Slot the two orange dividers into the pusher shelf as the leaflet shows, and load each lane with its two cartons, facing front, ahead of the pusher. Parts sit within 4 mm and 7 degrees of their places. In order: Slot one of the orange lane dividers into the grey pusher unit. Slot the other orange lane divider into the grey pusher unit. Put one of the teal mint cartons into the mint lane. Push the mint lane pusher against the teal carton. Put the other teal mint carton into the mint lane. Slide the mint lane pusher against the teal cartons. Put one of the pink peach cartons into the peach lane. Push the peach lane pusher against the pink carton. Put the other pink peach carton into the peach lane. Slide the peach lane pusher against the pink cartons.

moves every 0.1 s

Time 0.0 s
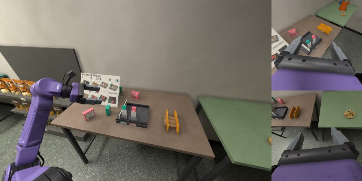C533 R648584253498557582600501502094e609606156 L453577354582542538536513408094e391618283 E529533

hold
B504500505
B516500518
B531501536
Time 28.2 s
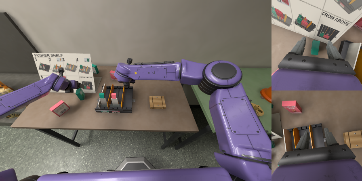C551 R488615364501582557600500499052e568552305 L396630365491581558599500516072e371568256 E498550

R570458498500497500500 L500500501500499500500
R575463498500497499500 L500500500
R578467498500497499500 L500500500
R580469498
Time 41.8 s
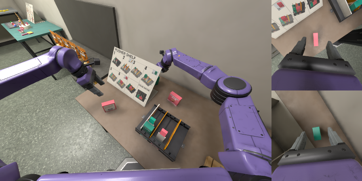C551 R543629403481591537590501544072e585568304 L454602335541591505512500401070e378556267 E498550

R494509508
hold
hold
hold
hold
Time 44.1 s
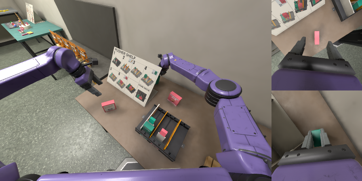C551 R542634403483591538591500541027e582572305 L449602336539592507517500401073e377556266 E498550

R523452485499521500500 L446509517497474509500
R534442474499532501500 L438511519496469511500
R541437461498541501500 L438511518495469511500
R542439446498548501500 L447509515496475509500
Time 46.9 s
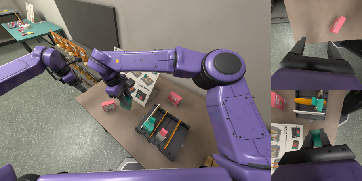C551 R491598312535593491461505408027e554542301 L421607345520597514558500418073e374557261 E498550

B488500482
B476501467
L504497497 B466501458
R504498495 L504496496 B459501454
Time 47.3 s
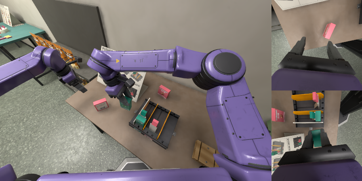C551 R491598312535593490461505408027e554542299 L422608345520597514558500418073e374557260 E498550

B458501450
L499500499500500500500 B462500453
B470500464
B481499478
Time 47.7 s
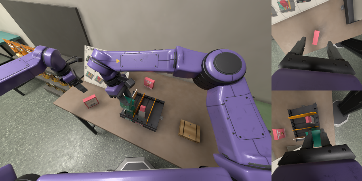C550 R491598313535593491461506408027e553542303 L422607346520597514558500418073e374557263 E498550

R499501503 L498502502
hold
hold
R499500501
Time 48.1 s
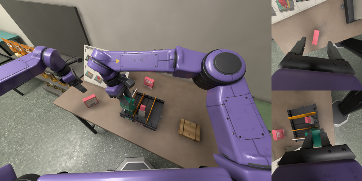C551 R492598312535593490461505408027e555542300 L422608345520597514558500418073e375557261 E498550

hold
hold
hold
hold
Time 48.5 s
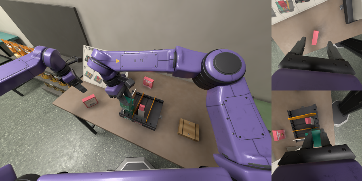C550 R491598312535593491461505408027e554542301 L421607345520597514558500418073e374557262 E498550

hold
hold
hold
R501495500501500501500 L501511499500500501500 B500500500
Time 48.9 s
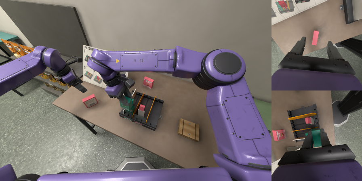C551 R491598312535593491461505408027e554542301 L421607345520597514558500418073e374557261 E498550

R501493502501500502500 L500525500499500502500
R503499506 L499543500498500503500
R506509509 L499552501497500504500
R506520511499500499500 L500551501497500504500
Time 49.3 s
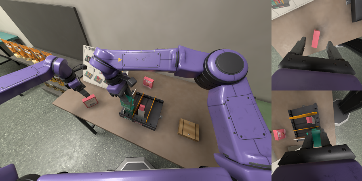C550 R493598314533594491461506408027e556542301 L421621345516598511558500418073e375559264 E498550

R505525510 L500541501498500503500
R502520507 L500525500499500502500
hold
R500503500
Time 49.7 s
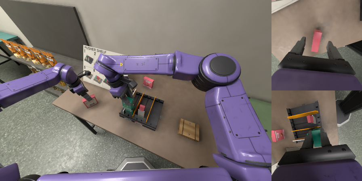C551 R493604316535593490461505408027e556546302 L421630345514599510558500418073e376561266 E498550

hold
hold
hold
R504502510
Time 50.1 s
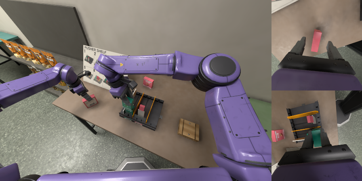C551 R493605317534593491461505408027e556546302 L421630345514599510558500418073e376561266 E498550

R508504520501501499500
R513505529502501499500
R514506532503500499500
R514510532503500499500
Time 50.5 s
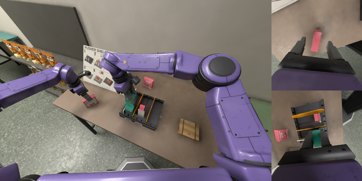C550 R497606326535593492460507408027e557546303 L421630345514598510558500418073e376561266 E498550

R512515527
R508521518
R505524510
R503523503
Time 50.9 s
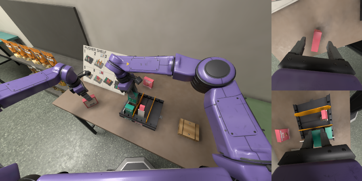C551 R500612331536593492460508409027e557550304 L421630345514598510558500418073e376561266 E498550

R503518500
R503515500
R502514501500500499500 L500502500
R501517503497500498500 L500510501
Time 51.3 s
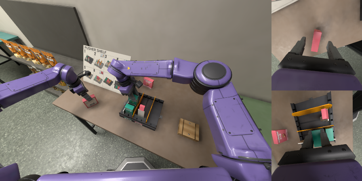C550 R500618331536593492460508409027e558553305 L421630345514598510558500418073e376561266 E498550

R499521504495500498500 L500519501
R498524505494500498500 L500525501
R498526505493500498500 L500526501500501500460
R500526505494500499500 L500518502500501500460
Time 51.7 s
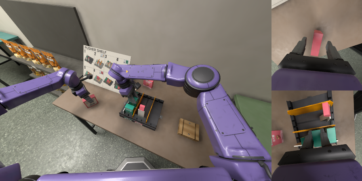C550 R500626333539591485460502408027e554558306 L421638346514599510557500418052e376563268 E498550

R500521503 L500510501500500500460
R501514501 L500503501500500500463
hold
hold
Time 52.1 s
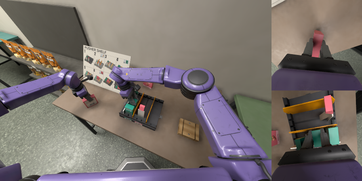C550 R500631333539591484461500408027e552561307 L421639346514598510557500418027e376564268 E498550

R500501501
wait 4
R500500501
hold
hold
hold
R500500501500500500511
hold
hold
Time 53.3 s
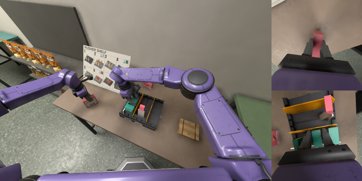C550 R500631333539591484460500408037e552561307 L421639346514598510557500418027e376564268 E498550

hold
R500495500
R500484501
R499473499
R497467493
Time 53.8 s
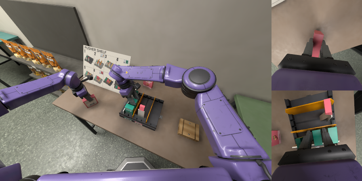C550 R500627333539591484460500408037e552559306 L421639346514598510557500418027e376564268 E498550

R494468485
R491471479500499500500
R491473481500494499500
R495476489499484499500
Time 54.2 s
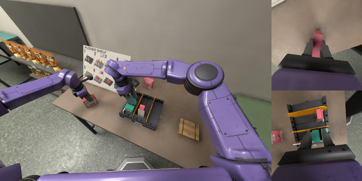C550 R497617327539591484462500407037e553553305 L421639346514598510557500418027e376564268 E498550

R500478499499473498500
R503481507499463497500
R505485511500456496500
R506488514500453496500
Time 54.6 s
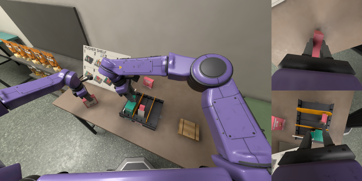C550 R498610328544590500499500400038e551545302 L421639346514598510557500418027e376564268 E498550

R506490517501452496534 L501497499500498500500
R506491520501452496500 L504488498500495500500
R507491523502453496500 L508477496499488500500
R509491529502454497500 L515467493499477500500
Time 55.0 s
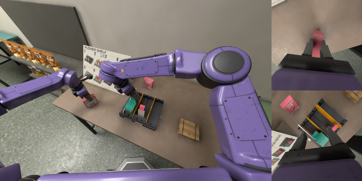C551 R500607333543588522546500411072e556539299 L422637345514599510560500420027e376563267 E498550

R514493539503454498500 L522463489498467501500
R520499553503453498500 L527461486498459501500
R524506564504452498500 L532462484498455500500
R526514570504452499500 L536463482497453500500
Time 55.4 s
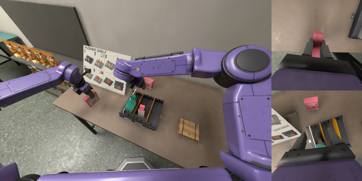C550 R505606351524585546589500454072e570540300 L430624341508599513589499454027e377558267 E498550

R526520568504451499500 L542464479497454499500
R524524562504451500500 L551464475497456499500
R521524554505452501500 L560465471498458499500
R518523545505455502500 L567469469498459499500
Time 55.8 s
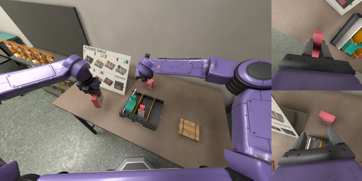C551 R513613372495584555600499509072e586550300 L446611333502599513600497504027e382551271 E498550

R515522537505458502500 L571473468498460499500
R513520530504462502500 L574478467498462498500
R511519526503466502500 L576482466498462498500
R509517522502470502500 L577489465498462497500e553489535
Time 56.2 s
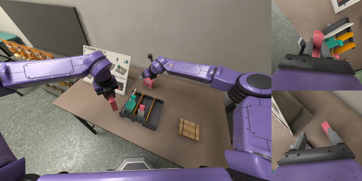C551 R517620383470581550585499553072e594561299 L470603322497599511588497548027e395543281 E498550

R509517520502473502500 L575496467499462497500
R509517520502476502500 L569506470499461497500
R510518520502478502500 L559513475499463497500
R509518519501481502500 L546516481499468497500
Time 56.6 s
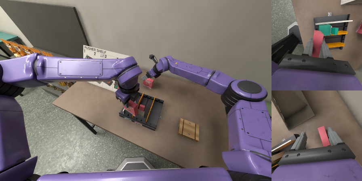C550 R520625389456580541568500573072e594570301 L491603313495599509563496578027e414541292 E498550

R508516516501486502500 L532514487499476497500
R505510511501491501500 L518509493500486498500
hold
L502501499500498499500
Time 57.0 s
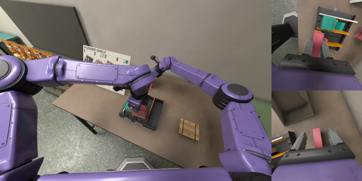C551 R522630394449579534556500583072e590575302 L501607309495600508540495592027e421543295 E498550

hold
hold
L505506509501500499500
L509512516502500499500
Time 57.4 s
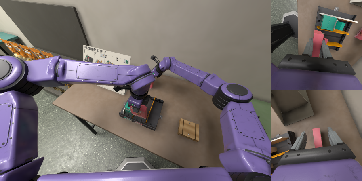C550 R522630394449579534555500583072e590575302 L502607309496600508539495592027e421544296 E498550

L511520519503500499500
L510523517
L505521512
L501516508502500499500
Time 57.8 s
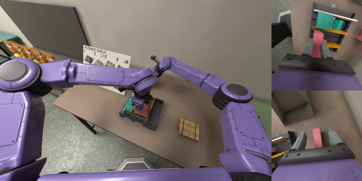C550 R522630394449579534555500583072e590575302 L505615315496599509539493592027e425547298 E498550

L498512504
R500501499 L497512502501500501500
R500508499 L500517502500500504500
R500515498500501500500 L503522503499500507500
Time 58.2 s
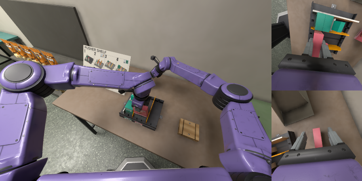C550 R522630394449579534555500583072e591575302 L505618316496599510539492592027e425549299 E498550

R500519498 L506526502499500509500
R500518498500501500460 L505527502498500509500
R500513498500500500460 L504526500498500507500
R500507499500500500460 L501523500498500504500
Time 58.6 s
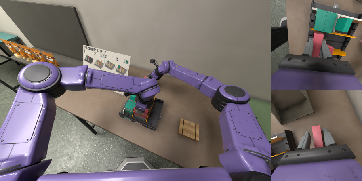C550 R522636393449579535556500583032e590578302 L506628317486599508540498592027e433552301 E498550

R500502500500500500468 L500515500
hold
R500502500 L500503500
hold
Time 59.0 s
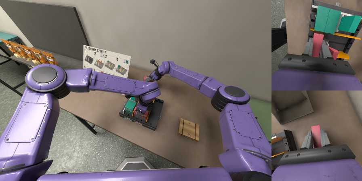C550 R522637393449579535556500583027e591578302 L506631317484598508540499592027e435554302 E498550

hold
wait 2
L500500500499500500510
hold
hold
